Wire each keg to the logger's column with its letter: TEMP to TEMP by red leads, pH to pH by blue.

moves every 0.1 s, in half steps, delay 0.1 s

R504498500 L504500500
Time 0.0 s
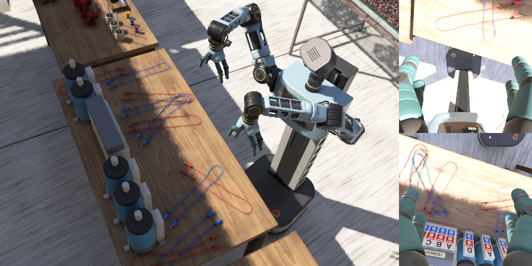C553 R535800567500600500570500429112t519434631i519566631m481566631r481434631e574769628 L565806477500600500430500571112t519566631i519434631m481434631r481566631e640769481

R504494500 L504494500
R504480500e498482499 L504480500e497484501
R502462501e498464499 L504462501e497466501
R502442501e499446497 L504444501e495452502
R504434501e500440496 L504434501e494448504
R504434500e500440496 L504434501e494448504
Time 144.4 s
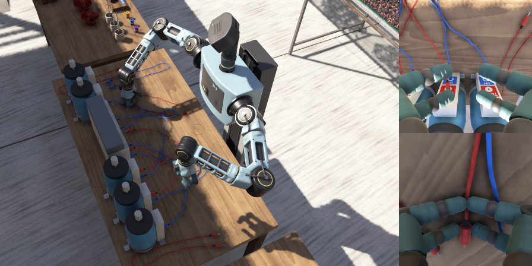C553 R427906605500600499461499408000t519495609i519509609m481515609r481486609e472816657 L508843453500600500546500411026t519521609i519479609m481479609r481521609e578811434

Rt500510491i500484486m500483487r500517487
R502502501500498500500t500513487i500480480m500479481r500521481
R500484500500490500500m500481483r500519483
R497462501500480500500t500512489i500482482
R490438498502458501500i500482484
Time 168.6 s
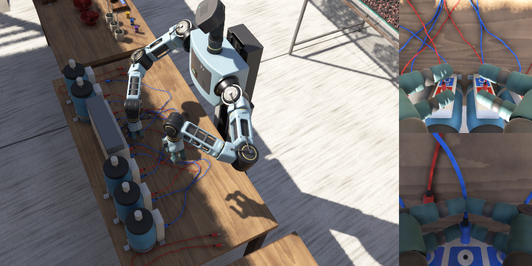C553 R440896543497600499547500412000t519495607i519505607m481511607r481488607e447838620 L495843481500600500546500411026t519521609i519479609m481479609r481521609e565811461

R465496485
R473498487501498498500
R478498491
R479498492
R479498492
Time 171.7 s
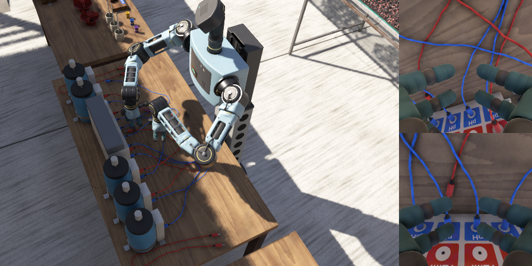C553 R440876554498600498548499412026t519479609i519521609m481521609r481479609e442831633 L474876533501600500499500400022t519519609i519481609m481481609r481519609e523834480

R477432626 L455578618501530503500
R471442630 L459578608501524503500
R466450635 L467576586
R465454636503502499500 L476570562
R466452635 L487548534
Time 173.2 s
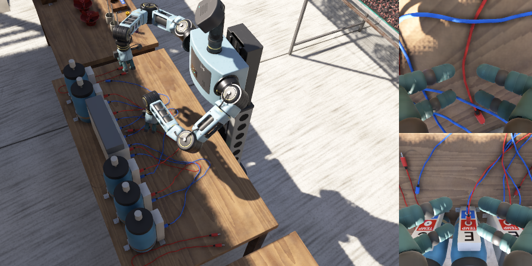C553 R428843610500600500546500411026t519479609i519521609m481521609r481479609e452810679 L464897558500600500481500402022t519519609i519481609m481481609r481519609e512841498

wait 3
R503498497 L503498497
hold
hold
L503500499
hold
hold
L502516501
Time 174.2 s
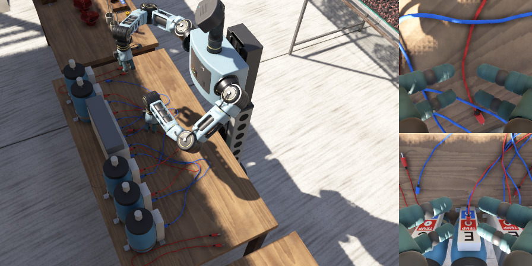C553 R428843609500600500546500411026t519479609i519521609m481521609r481479609e452810679 L464897557500600500481500402022t519519609i519481609m481481609r481519609e512841498

L504534501
L504546501
L504548501
L502540501
L502530501
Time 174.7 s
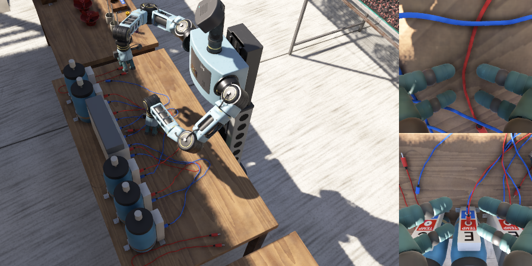C553 R428843609500600500546500411026t519479609i519521609m481521609r481479609e452810679 L464904558500600500481500402022t519519609i519481609m481481609r481519609e513844499

hold
L503508499
hold
hold
Lt500495501i500504501m500504501r500495501
hold
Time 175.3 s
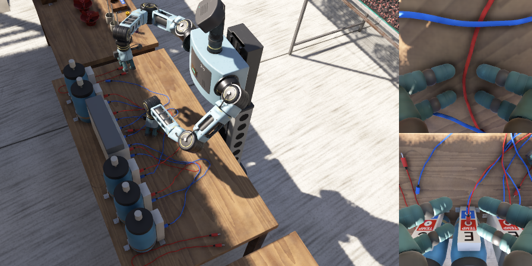C553 R428843609500600500546500411026t519479609i519521609m481521609r481479609e452810679 L464906558500600500481500402021t519518609i519482608m481482609r481519609e513844500

Li500504501m500504501
Lt500495500i500504500m500505500r500495500
Lt500495500i500504500m500505500r500495500
Li500504501
Lt500496501i500504501m500504501r500496501
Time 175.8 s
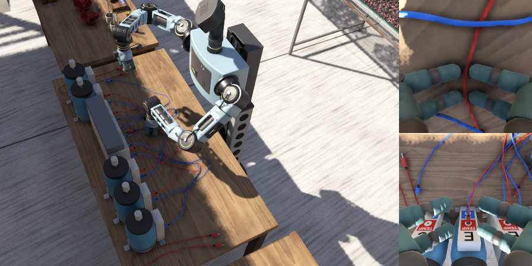C553 R428843609500600500546500411026t519479609i519521609m481521609r481479609e452810679 L464906558500600500481500402006t519510608i519488608m481489608r481511608e513844500

Lt500496501i500504501m500504501r500496501
Lt500496501i500504501m500504501r500496501
Lt500496501i500504501m500504501r500496501
Lt500496501i500504501m500504501r500496501
Lt500495501i500504501m500504501r500496501
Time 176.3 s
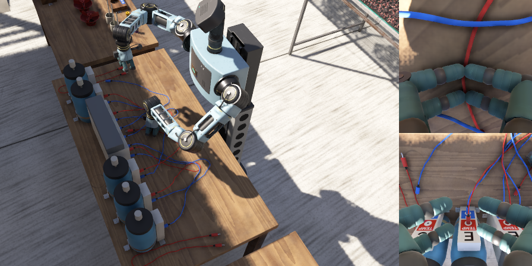C553 R428843609500600500546500411026t519479609i519521609m481521609r481479609e452810679 L464906558500600500481500402000t519505609i519492609m481493609r481507609e513844500

Lt500495500i500505500m500505500r500495500
Lt500499499i500501499m500506499r500494499
Li500501499
Lt500496497i500505496m500505496r500495496
Lt500490492i500513489m500513488r500487488
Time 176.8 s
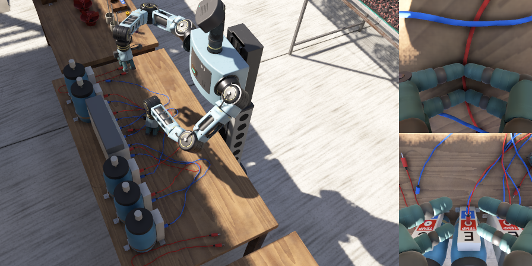C553 R428843609500600500546500411026t519479609i519521609m481521609r481479609e452810679 L464906558499600500481500402000t519505610i519492610m481494610r481506610e513844500

Lt500486487i500520481m500519480r500481480
L506506496t500485486i500521479m500521478r500479478
L519490484
L537476469
L557474453
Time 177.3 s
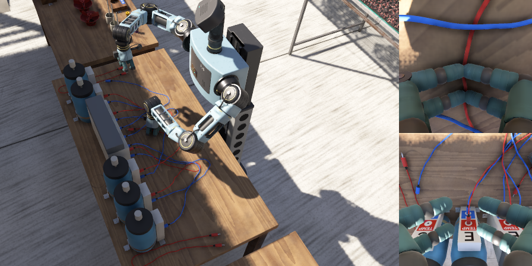C553 R428843609500600500546500411026t519479609i519521609m481521609r481479609e452810679 L466905556500600500481500402000t519504609i519492609m481494609r481505609e515844497

L568482440
L573492432
L572496425
L568496419
L562500417
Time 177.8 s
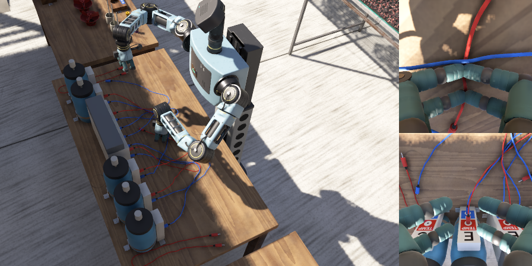C553 R428843609500600500546500411026t519479609i519521609m481521609r481479609e452810679 L479902543499600500481500402000t519504609i519492609m481494609r481505609e527842483

L554508426
L543516439
L528516459
hold
hold
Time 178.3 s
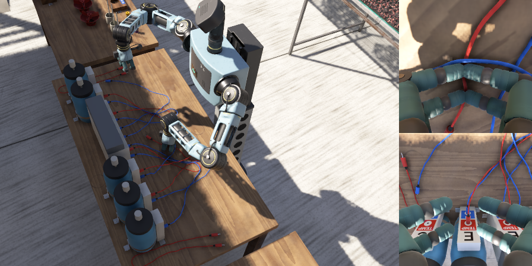C553 R428843609500600500546500411026t519479609i519521609m481521609r481479609e452810679 L487905531500600500481500402000t519504609i519492609m481494609r481505609e538839476

hold
hold
hold
Lt500488489i500519482m500518482r500482482
Lt500499494i500508491m500506491r500494491
Lt500512499i500493498m500491498r500510498
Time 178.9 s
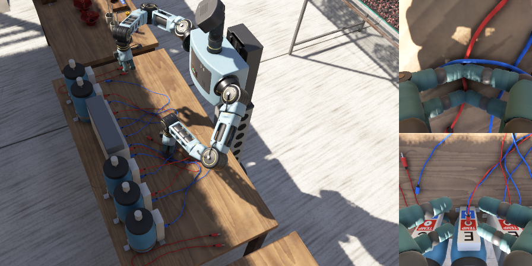C553 R428843609500600500546500411026t519479609i519521609m481521609r481479609e452810679 L487905531500600500481500402000t519504609i519492609m481494609r481505609e538839475

Lt500517500i500487500m500485500r500516500
Lt500517502i500484502m500483502r500518502
Lt500510501i500489502m500489502r500511502
Lt500506501i500495501m500496501r500504501
hold
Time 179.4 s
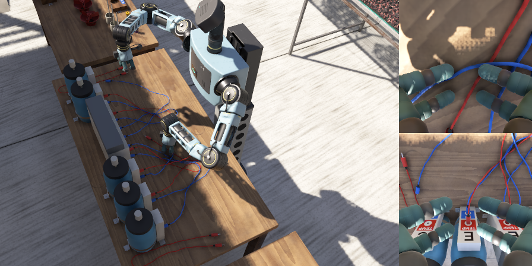C553 R428843609500600500546500411026t519479609i519521609m481521609r481479609e452810679 L487905531500600500481500402027t519522608i519479609m481479609r481521609e538839476

L503482499500504500500
L503452499500510500500e492478488
L485432507500522500500t500500501
L451430522500538500500t500498500
L417446539500550500500
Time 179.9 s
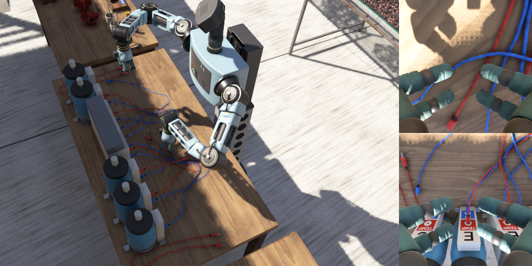C553 R428843609500600500546500411026t519479609i519521609m481521609r481479609e452810679 L484896532500600500471500404028t519523610i519479609m481479609r481521609e535836475

L393466549500554500500t500498500
L398488549500546500500t500499500
L417512539500532500500
L447522527502518501500
L473518513501508503500
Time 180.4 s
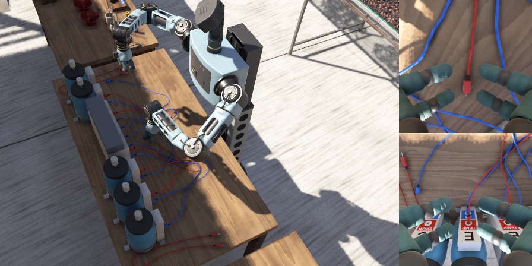C553 R428843609500600500546500411026t519479609i519521609m481521609r481479609e452810679 L466894541501600500445500416027t519521609i519479609m481479609r481521609e518835485

hold
hold
hold
hold
L498522499500502500500t500498499i500502499m500503499r500497499
L494542498500504500500t500494496i500509495m500509495r500491495
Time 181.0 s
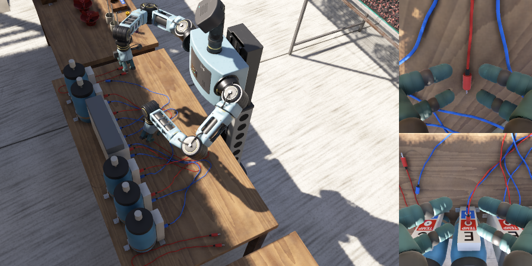C553 R428843609500600500546500411026t519479609i519521609m481521609r481479609e452810679 L465895542500600500444500417027t519521609i519479609m481479609r481521609e517836486

L494554500t500497498i500504498m500504498r500496498
L494552498500504500500t500493496i500510494m500510494r500490494
L498542499t500501502i500498503m500497502r500503502
L501532498i500497503m500496503
L503518499499502502500
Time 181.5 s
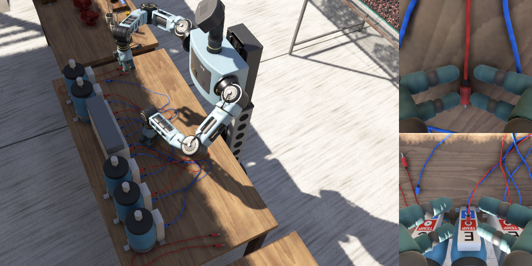C553 R428843609500600500546500411026t519479609i519521609m481521609r481479609e452810679 L463905541501600500442501419014t519516607i519486606m481486606r481514606e517839489

hold
Lr500502502
Lt500502502i500497502m500497502r500502502
hold
Lt500503502r500503502
Lt500496501i500503501m500503501r500497501
Li500504501r500496501
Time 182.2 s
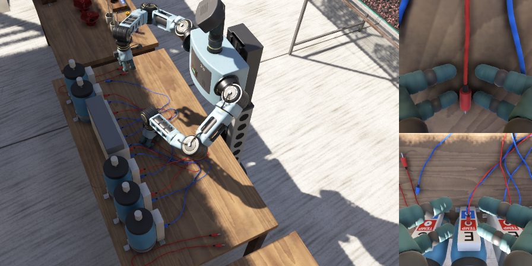C553 R428843609500600500546500411026t519479609i519521609m481521609r481479609e452810679 L463906541500600500441500419019t519517608i519483608m481483608r481517608e517839489

Lm500504501
Lt500496501i500504501m500504501r500496501
Lt500496501i500504501m500504501r500496501
Lt500496501i500504501m500499501r500501501
Lt500496501i500504501
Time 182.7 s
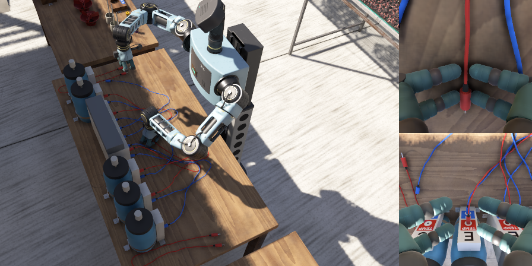C553 R428843609500600500546500411026t519479609i519521609m481521609r481479609e452810679 L463906541500600500441500419005t519510609i519489609m481487609r481513609e517839489

Lt500495500i500504500
Li500504501
Lt500496501i500504501
Lt500499501i500504501
Lt500495497i500507495m500508496r500492496
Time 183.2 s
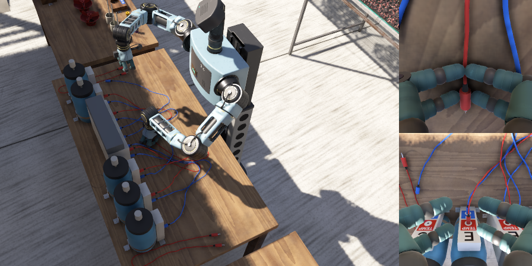C553 R428843609500600500546500411026t519479609i519521609m481521609r481479609e452810679 L463906541500600500441500419000t519507609i519492609m481486609r481514609e517839489

Lt500490491i500515487m500516488r500484488
Lt500486487i500520480m500521481r500479481
L504492500502496501500
L504466500502492501500i500518483m500519484r500481484
L499436504502476501500t500488490
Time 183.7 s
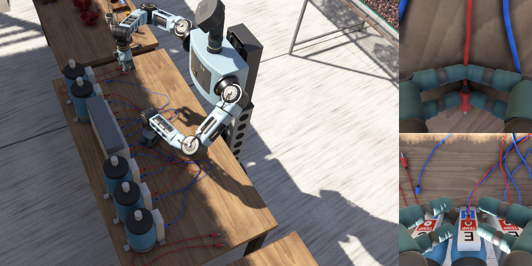C553 R428843609500600500546500411026t519479609i519521609m481521609r481479609e452810679 L463905541500600500442500418000t519504607i519495607m481489607r481511607e517839488

L493414508499454502500
L476410523499428502500
L454420542501408503500
L435432559501394503500
L422442569500390504500r500481483
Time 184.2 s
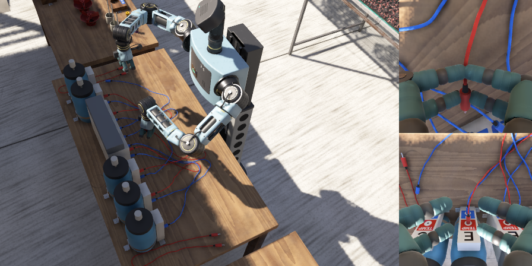C553 R428843609500600500546500411026t519479609i519521609m481521609r481479609e452810679 L457889547499600500487500401000t519504607i519494607m481489607r481511607e512837493

L419450567500396504500
L418460558499410504500m500519483
L422474541499432504500
L429490522501460503500
L446500507
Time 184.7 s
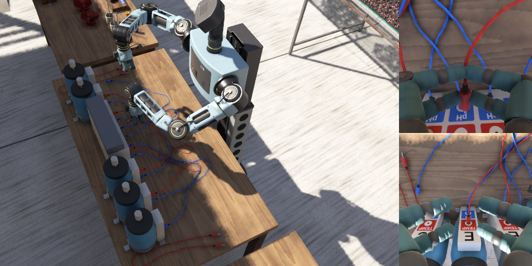C553 R428843609500600500546500411026t519479609i519521609m481521609r481479609e452810679 L440882558498600498544499410000t519504607i519495607m481489607r481511607e500833510

L468502499501494503500
L486502497
hold
hold
hold
L486496491
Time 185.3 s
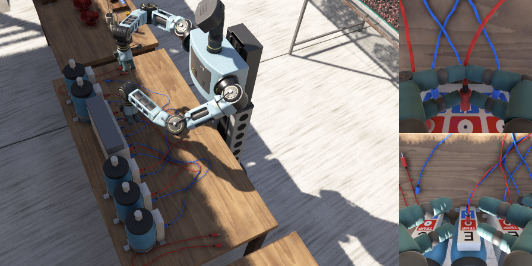C553 R428843609500600500546500411026t519479609i519521609m481521609r481479609e452810679 L436882558497600499546500411000t519504607i519495607m481489607r481511607e499832513

L471494480
L464494478501502498500
L467496479
L474498484
L479498488
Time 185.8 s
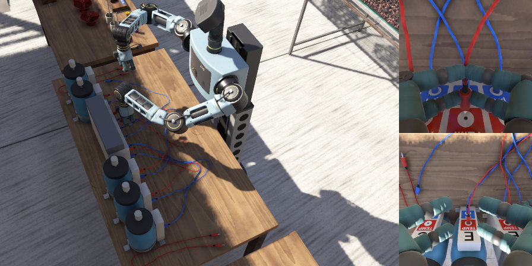C553 R428843609500600500546500411026t519479609i519521609m481521609r481479609e452810679 L430882555498600499545500411000t519504607i519495607m481489607r481511607e496829515

L483498489
L483498487
L476498484
L470500482
L474500484
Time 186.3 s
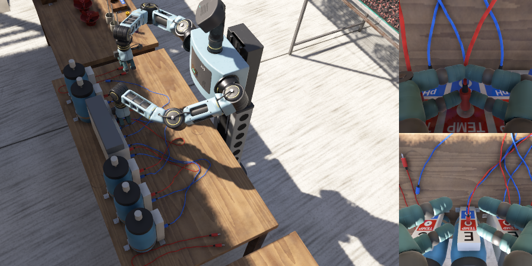C553 R429843610500600500546500411026t519479609i519521609m481521609r481479609e452810678 L427882553498600499545500411000t519504607i519495607m481489607r481511607e495826518

L481500488
L495500496
L504500500
L506500500
hold
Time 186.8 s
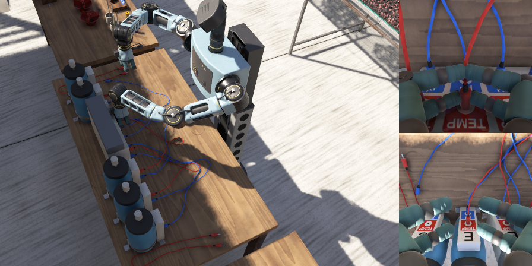C553 R428843610500600500546500411026t519479609i519521609m481521609r481479609e452810678 L426882552497600499545500411000t519504607i519495607m481489607r481511608e495826518

hold
hold
hold
hold
L501500498t500490491i500515485m500517485r500483485
Lt500500497i500504494m500507494r500492493
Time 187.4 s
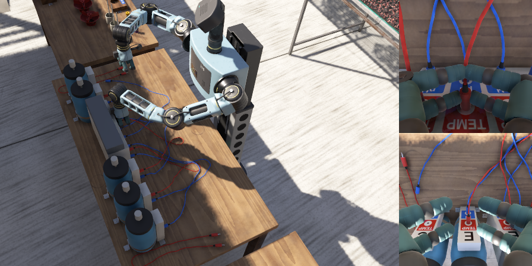C553 R428843609500600500546500411026t519479609i519521609m481521609r481479609e452810679 L426882552498600499545500411000t519504607i519494607m481489607r481511608e495826517

Lt500512501i500490501m500495500r500505500
Lt500516502i500485502m500490502r500509502
L503498499t500516503i500483503m500490502r500510502
L506492502t500509502i500489502m500492502r500508502
L519466507t500503500i500495500m500497500r500504500
